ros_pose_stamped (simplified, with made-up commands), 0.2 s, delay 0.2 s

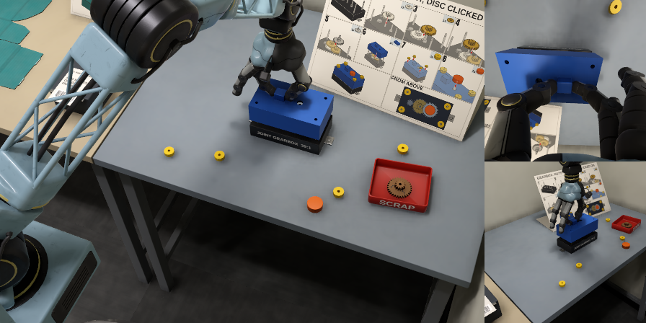R 715 -283 135, 0 0 -100, 0 100 0, 19, tips 0 -24 175, 30 96 176, 0 19 177, -30 94 177. Base. Camera -259 -683 1291, 52 28 -80, 39 -92 -6
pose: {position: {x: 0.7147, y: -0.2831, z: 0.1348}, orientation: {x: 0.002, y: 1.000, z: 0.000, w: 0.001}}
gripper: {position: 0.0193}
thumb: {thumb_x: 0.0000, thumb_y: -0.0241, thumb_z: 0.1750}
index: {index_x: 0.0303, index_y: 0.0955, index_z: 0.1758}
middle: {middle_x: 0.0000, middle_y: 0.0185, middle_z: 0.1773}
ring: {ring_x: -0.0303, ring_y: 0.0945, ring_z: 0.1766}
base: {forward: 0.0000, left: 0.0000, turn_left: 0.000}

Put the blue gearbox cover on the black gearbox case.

pose: {position: {x: 0.7145, y: -0.2837, z: 0.1256}, orientation: {x: 0.002, y: 1.000, z: -0.001, w: 0.001}}
gripper: {position: 0.0045}
thumb: {thumb_x: 0.0000, thumb_y: -0.0021, thumb_z: 0.1658}
index: {index_x: 0.0303, index_y: 0.0956, index_z: 0.1758}
middle: {middle_x: 0.0000, middle_y: -0.0153, middle_z: 0.1604}
ring: {ring_x: -0.0303, ring_y: 0.0944, ring_z: 0.1767}
base: {forward: 0.0001, left: -0.0001, turn_left: 0.000}
